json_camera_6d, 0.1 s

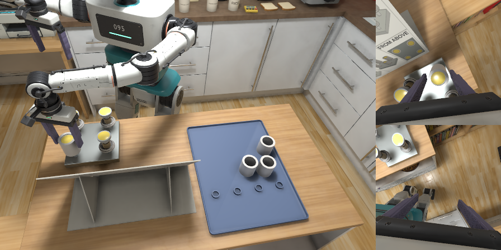R -556 -307 1040, -4 66 75, -93 -29 20, 128. L -426 59 886, -5 66 75, -99 -15 7, 75. Base. Camera 837, 5 -66 -75
{"right": {"position": [-0.556, -0.307, 1.040], "rotation": [-0.354, 0.693, -0.628, -0.934, -0.294, 0.203], "gripper": 0.128}, "left": {"position": [-0.426, 0.059, 0.886], "rotation": [-0.159, 0.735, -0.659, -0.986, -0.150, 0.071], "gripper": 0.075}, "base": [0.000, 0.000, 0.000]}

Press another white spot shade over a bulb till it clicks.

{"right": {"position": [-0.556, -0.307, 1.040], "rotation": [-0.354, 0.693, -0.628, -0.934, -0.294, 0.203], "gripper": 0.128}, "left": {"position": [-0.424, 0.037, 0.861], "rotation": [-0.160, 0.735, -0.659, -0.986, -0.150, 0.072], "gripper": 0.075}, "base": [0.000, 0.000, 0.000]}
